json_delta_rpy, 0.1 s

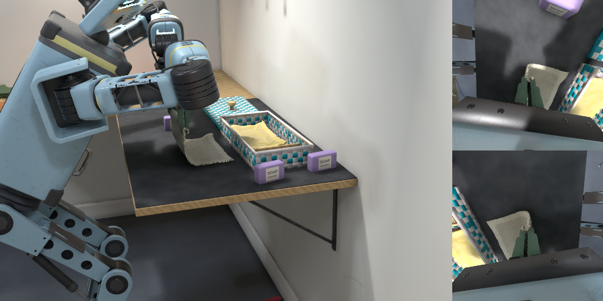R 360 -140 119, 1 0 -100, -100 -2 -1, 4. L 355 77 120, 0 0 -100, 100 2 0, 4. Base. Camera 134 -1670 590, 21 92 -33, 97 -23 -4

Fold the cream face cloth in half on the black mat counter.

{"right": {"position": {"x": -0.6, "y": 0.4, "z": -0.9}, "grip": 0.00}, "left": {"position": {"x": -0.9, "y": -0.1, "z": -0.5}, "grip": 0.05}}
